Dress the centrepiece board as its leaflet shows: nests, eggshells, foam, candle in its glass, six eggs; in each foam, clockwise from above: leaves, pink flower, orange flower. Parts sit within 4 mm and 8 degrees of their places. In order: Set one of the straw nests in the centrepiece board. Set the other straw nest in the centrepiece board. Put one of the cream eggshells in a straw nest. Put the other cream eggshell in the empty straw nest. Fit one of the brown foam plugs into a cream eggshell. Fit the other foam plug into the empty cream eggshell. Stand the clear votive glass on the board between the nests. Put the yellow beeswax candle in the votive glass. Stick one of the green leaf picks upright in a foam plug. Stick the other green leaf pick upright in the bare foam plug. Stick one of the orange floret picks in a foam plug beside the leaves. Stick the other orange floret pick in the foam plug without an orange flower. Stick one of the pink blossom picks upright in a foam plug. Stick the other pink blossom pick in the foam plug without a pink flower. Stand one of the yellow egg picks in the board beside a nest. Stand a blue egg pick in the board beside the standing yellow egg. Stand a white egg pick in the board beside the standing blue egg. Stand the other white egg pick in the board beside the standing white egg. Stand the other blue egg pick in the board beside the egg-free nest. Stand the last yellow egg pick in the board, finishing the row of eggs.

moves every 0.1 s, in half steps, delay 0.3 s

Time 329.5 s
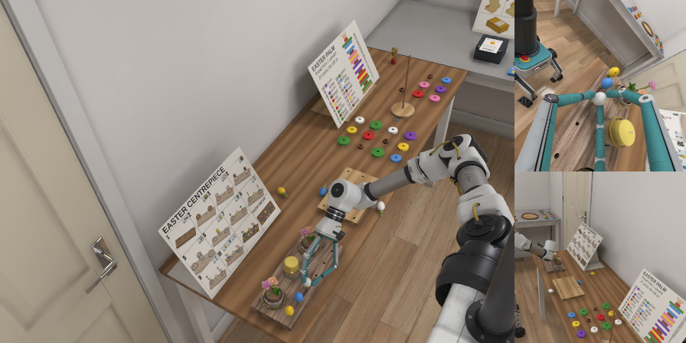C545 R507829460455561435412479542024t500482699i516509700m484509699e616738491

hold
hold
Rt500504499i494497498m506497498
Rt500501500i498499500m502499500
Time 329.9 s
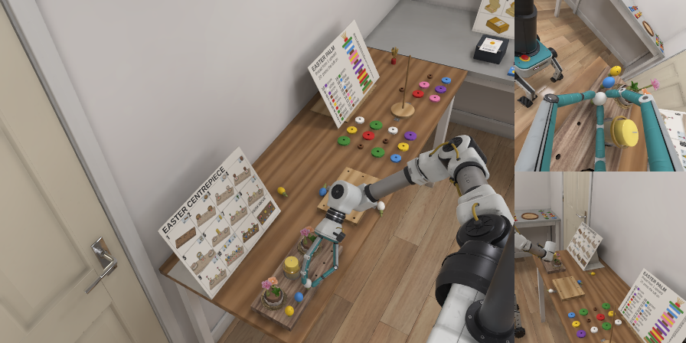C545 R507830460455561435412479542025t500482700i517509700m483510700e615739491

Rt500499500i501500500m499500500
Rt500499500i501501500m499501500
Rt500498500i502501500m498501500
Rt500498500i502501500m498501500
Rt500494500i505503500m495503500
Rt500492500i507504500m493504500
Rt500493500m495503500
hold
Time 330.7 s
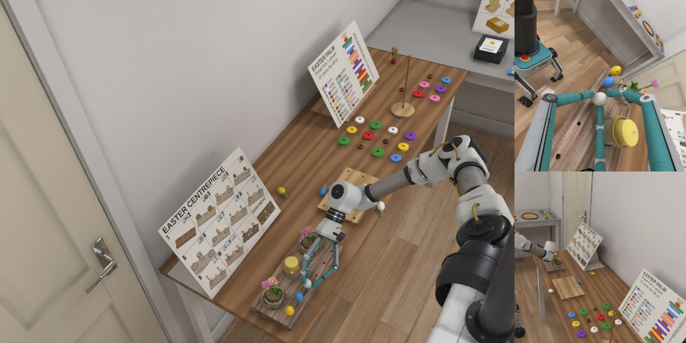C545 R507830460455561435412479542032t500478700i520511700m480511700e615739491

hold
hold
R502496498
R506488501
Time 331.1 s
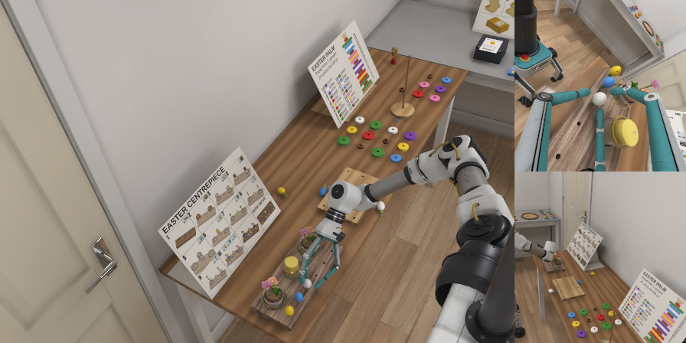C545 R507830460455561435412479542045t500471700i526514700m475514700e615739491

R511478506
R518466511
R521460513
R518460511
R514468510
R507478505
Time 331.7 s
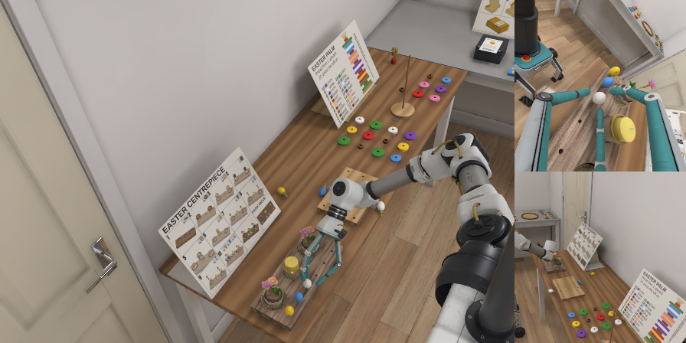C545 R510825462455562436412479542045t500471700i526514700m475514700e619736491

hold
hold
hold
hold
